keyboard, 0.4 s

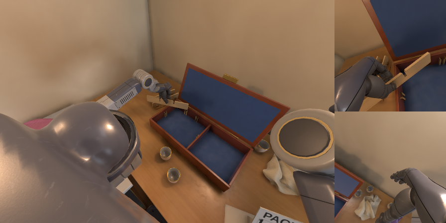R 431 120 231, 0 100 0, 71 0 70, 96, tips 15 -12 123, 21 106 124, 4 106 125, -13 107 122, -28 104 102. L -1 514 555, 18 98 -8, -46 2 -89, 0, tips 16 -40 124, 19 -56 125, 5 -54 125, -12 -52 121, -28 -50 109. Base. Head 45 47. Camera 1431, 0 74 68, 100 0 0

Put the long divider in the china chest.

L> d29 f4 s41 e11
